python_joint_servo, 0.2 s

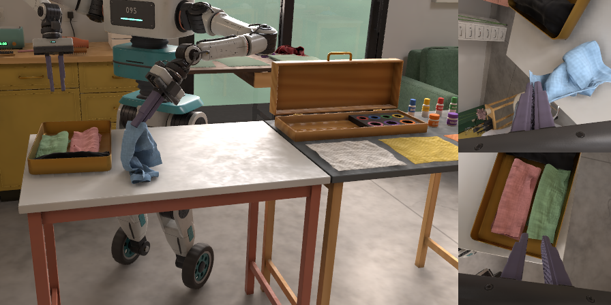R joints 116 39 -117 117 -86 53 27, 453 -87 183, 23 27 -93, 74 -67 -1, 24. L joints 61 74 -67 102 75 -42 -71, 589 353 164, 66 -25 -71, -72 8 -69, 2. Torso joints 386. Base. Camera 1747 1252 618, -83 -43 -35, -47 88 3
right.servo_j([2.019, 0.682, -2.048, 2.039, -1.499, 0.924, 0.476])
right.gripper.move(0.024)
left.servo_j([1.064, 1.295, -1.171, 1.783, 1.313, -0.734, -1.237])
left.gripper.move(0.002)
torso.move(0.386)
base.move(0.000, 0.000, 0.000)

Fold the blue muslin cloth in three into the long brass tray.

right.servo_j([2.019, 0.700, -2.036, 2.066, -1.511, 0.902, 0.451])
right.gripper.move(0.027)
left.servo_j([1.124, 1.306, -1.133, 1.813, 1.361, -0.887, -1.118])
left.gripper.move(0.001)
